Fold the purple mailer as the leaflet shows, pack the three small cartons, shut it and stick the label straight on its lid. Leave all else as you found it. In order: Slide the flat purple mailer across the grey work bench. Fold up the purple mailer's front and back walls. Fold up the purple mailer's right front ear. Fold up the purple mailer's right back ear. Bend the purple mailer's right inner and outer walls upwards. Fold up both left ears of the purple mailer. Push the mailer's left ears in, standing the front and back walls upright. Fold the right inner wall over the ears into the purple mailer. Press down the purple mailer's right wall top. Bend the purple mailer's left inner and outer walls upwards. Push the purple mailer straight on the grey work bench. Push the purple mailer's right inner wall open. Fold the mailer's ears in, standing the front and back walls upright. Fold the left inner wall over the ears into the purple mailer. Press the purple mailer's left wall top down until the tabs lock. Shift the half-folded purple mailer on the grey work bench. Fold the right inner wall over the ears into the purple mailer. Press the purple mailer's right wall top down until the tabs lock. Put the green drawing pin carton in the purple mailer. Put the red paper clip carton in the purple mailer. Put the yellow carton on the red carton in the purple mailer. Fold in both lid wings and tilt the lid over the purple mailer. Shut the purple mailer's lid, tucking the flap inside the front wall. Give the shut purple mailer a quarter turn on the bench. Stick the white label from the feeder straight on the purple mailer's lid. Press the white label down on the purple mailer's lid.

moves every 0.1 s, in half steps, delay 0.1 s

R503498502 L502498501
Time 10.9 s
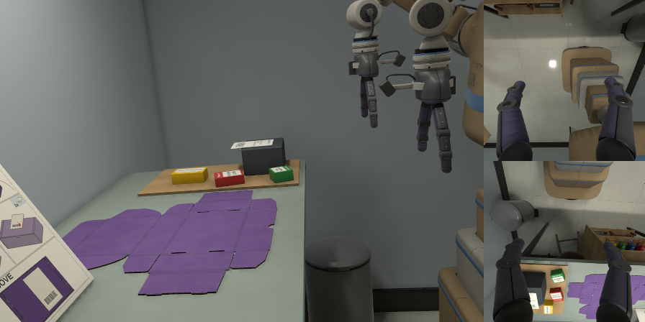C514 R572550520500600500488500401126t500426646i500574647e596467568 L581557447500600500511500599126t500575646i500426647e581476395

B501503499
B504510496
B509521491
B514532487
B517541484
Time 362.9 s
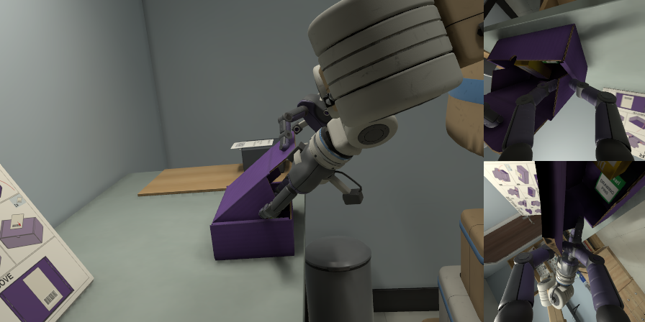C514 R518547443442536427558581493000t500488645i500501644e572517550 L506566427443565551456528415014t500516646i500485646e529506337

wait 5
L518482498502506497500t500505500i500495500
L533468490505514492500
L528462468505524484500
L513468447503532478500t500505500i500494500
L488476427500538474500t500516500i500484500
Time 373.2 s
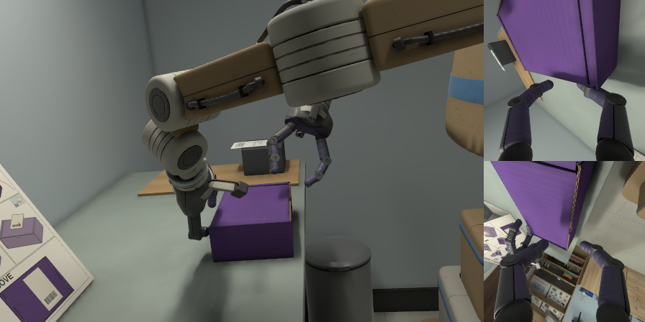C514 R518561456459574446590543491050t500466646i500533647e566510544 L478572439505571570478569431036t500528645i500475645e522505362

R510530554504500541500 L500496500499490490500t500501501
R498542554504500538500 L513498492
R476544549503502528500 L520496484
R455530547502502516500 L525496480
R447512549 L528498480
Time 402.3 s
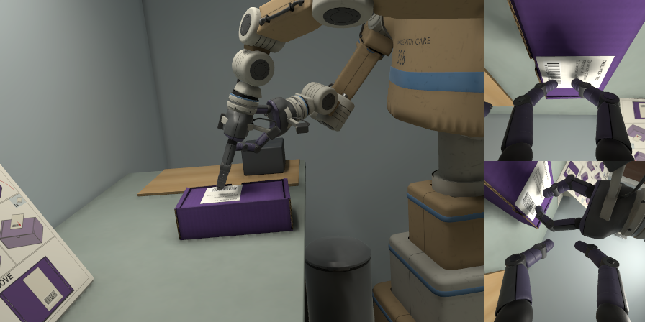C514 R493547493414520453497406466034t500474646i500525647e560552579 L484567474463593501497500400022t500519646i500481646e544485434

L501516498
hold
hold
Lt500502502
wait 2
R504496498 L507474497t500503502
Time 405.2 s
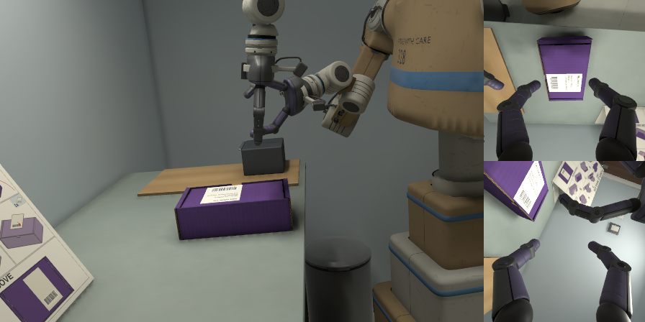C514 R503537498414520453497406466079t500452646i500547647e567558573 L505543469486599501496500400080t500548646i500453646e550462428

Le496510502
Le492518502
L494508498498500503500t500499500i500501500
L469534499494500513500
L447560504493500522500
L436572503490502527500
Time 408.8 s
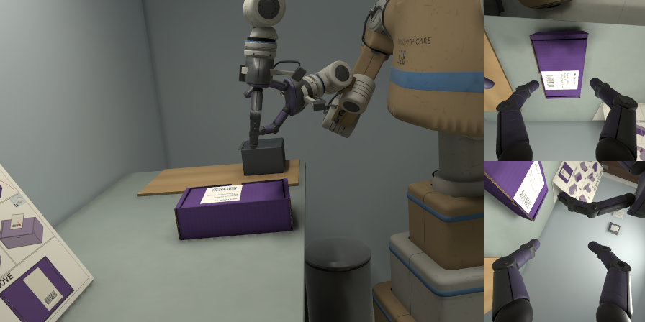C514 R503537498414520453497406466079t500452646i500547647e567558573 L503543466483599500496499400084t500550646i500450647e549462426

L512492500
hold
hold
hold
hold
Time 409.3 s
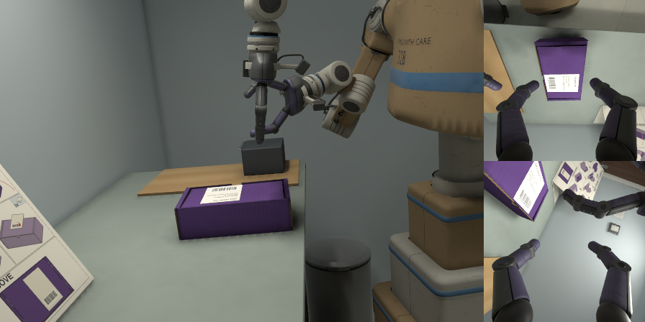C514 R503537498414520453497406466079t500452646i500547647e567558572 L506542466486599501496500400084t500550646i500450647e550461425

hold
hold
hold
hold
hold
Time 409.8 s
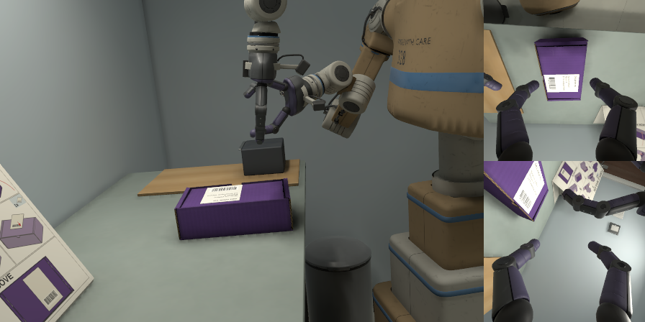C514 R503537498414520453497406466079t500452646i500547647e567558572 L506542466486599500496500400084t500550646i500450647e550461425

done
